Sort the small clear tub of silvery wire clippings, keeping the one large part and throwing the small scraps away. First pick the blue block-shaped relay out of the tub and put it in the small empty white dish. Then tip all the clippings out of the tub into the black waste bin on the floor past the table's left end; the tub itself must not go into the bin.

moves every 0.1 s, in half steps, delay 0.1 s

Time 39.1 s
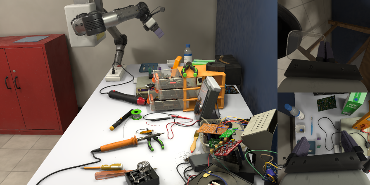C523 R527573640562579503504500400094e441543581 L471713786571565472552425458002e452618847

L535480474534516504500
L537480474534516504500
L537476476536516504500e547490482
L537474476535518506500
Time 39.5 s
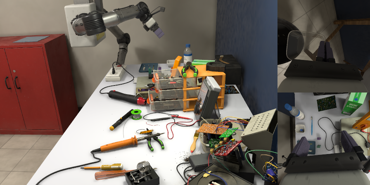C523 R527573640561579503504500400094e441543581 L478708781567572482547440435002e460616845

L541472475534518506500
L543468477534518504500
L547462478534518502500
L553456478534518502500
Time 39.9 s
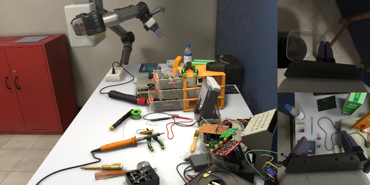C523 R527573640561579503504500400094e441543581 L486702776562578493539461417002e470613840

L561448479532520504500
L565438482530520504500e561458479
L570428484528520501500
L574422487526522501500
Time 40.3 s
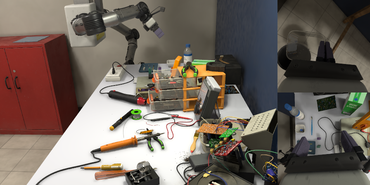C523 R527573639561579503504500400094e441543581 L499691771561580502527483405002e481607836

L576420489524522501500
L574418491522520501500
L572414491520520500500
L568412488518520500500
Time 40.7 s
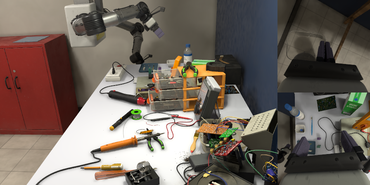C523 R527573640562579503504500400094e441543581 L514674768561579507511500401002e491594834

L564410486516518500500e533430492
L558406485514516500500e531426492
L551402482512516499500
L545400481512514499500
